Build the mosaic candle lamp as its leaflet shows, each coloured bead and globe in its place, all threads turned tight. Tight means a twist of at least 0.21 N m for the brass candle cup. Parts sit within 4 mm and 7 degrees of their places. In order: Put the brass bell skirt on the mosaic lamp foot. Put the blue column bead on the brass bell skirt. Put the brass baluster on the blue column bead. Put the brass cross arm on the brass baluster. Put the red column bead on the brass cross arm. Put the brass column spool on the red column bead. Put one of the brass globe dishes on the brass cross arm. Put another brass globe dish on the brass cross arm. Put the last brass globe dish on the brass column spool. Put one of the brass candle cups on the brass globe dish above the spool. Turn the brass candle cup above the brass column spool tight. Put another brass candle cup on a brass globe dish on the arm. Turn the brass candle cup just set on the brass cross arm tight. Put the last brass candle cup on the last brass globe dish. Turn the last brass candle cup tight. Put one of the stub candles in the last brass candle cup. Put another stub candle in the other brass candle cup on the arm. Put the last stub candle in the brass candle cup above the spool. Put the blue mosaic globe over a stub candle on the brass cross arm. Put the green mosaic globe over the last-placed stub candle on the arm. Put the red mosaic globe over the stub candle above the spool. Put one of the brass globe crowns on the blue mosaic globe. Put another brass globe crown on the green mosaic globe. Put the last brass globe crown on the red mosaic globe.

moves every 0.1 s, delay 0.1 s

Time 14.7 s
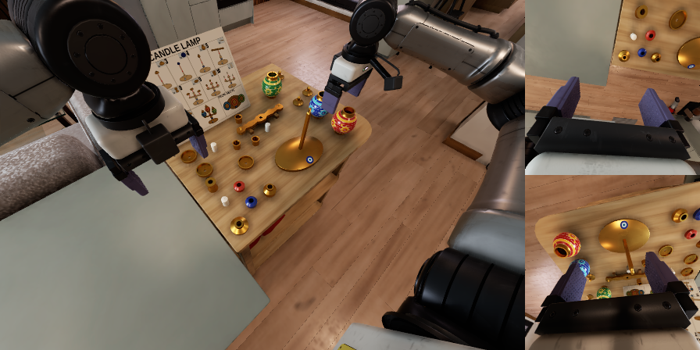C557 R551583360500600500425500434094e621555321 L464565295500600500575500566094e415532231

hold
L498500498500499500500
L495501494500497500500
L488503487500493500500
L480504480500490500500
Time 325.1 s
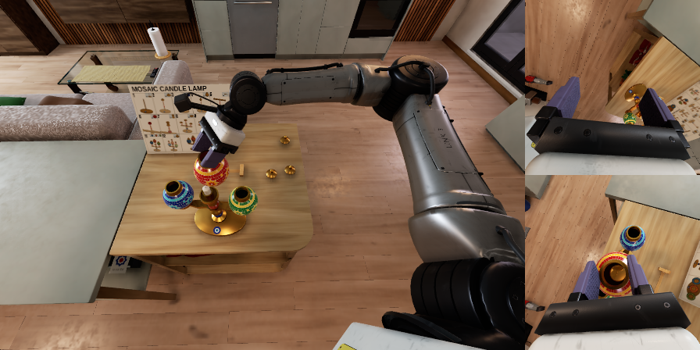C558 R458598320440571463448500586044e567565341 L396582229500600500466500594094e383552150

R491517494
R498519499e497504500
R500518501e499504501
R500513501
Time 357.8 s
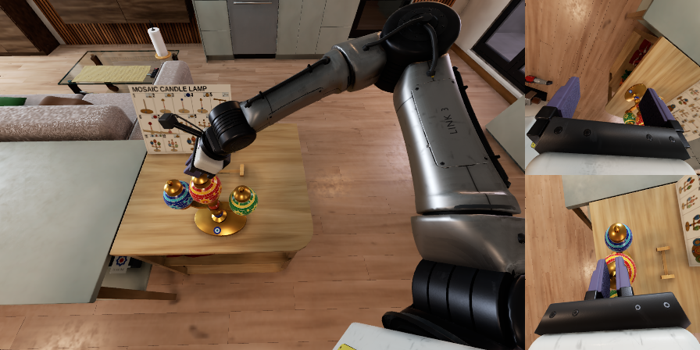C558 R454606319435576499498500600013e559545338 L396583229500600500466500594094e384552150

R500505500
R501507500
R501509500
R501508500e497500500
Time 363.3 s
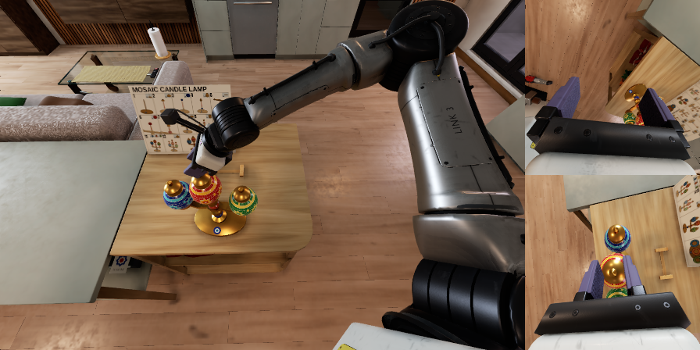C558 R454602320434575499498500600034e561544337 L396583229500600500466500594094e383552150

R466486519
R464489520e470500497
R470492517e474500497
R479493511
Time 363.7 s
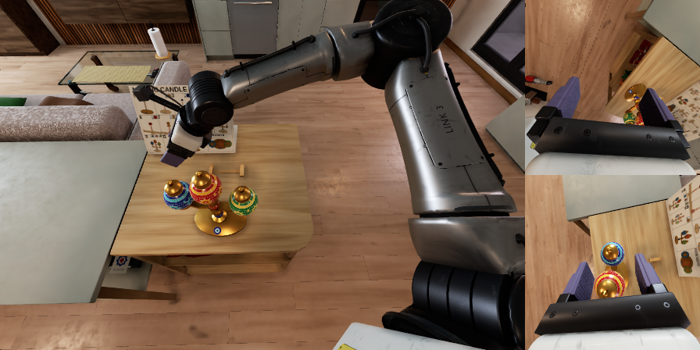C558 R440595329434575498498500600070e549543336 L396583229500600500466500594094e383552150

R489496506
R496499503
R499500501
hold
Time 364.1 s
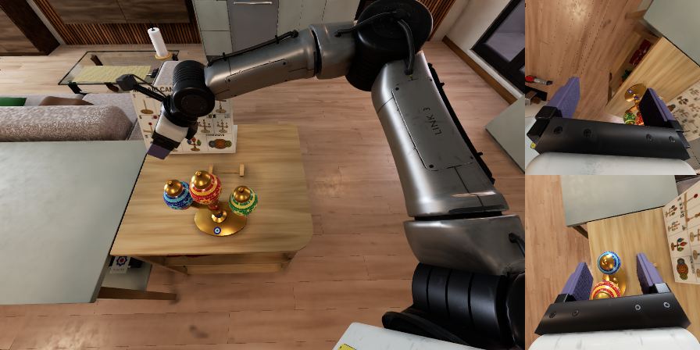C558 R435593331434575499498500600070e546543336 L396583229500600500466500594094e383552150

hold
hold
hold
hold
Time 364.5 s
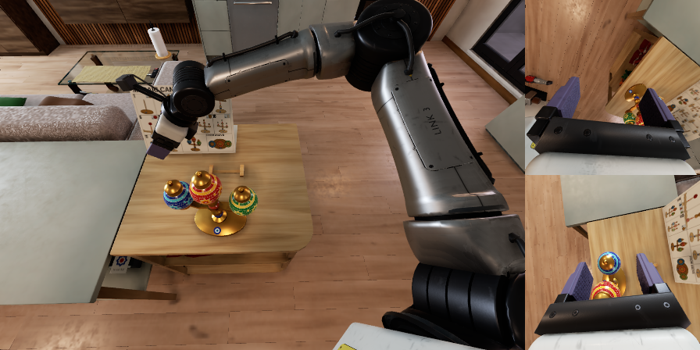C558 R435593331434575499498500600070e546543336 L396583229500600500466500594094e383552150

hold
hold
hold
hold
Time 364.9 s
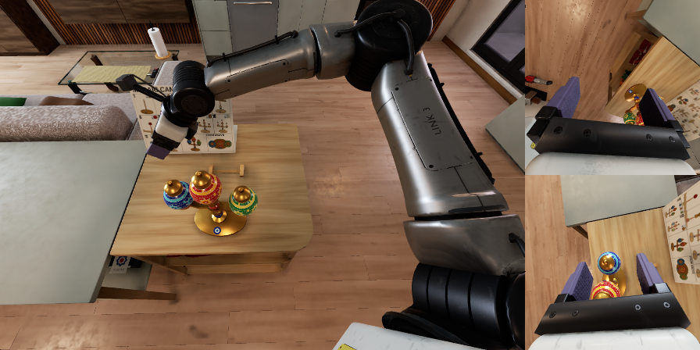C558 R435593331434575499498500600070e546543336 L396583229500600500466500594094e383552150

done
